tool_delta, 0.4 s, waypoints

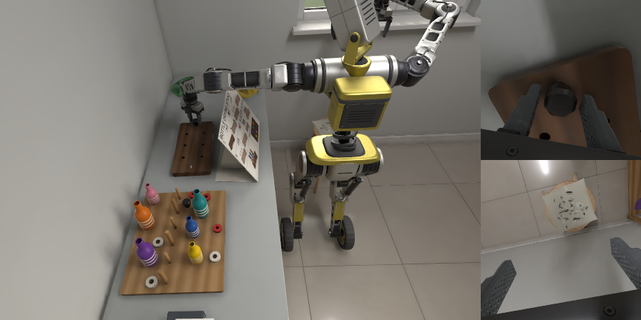R 622 641 1429, 0 100 0, -100 0 -1, 110. L -285 944 1189, 1 100 0, 87 -1 -49, 46. Base. Camera 1003, -4 73 69, 100 5 0

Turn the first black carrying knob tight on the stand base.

R500500500 L500500500500500399500 B500500500
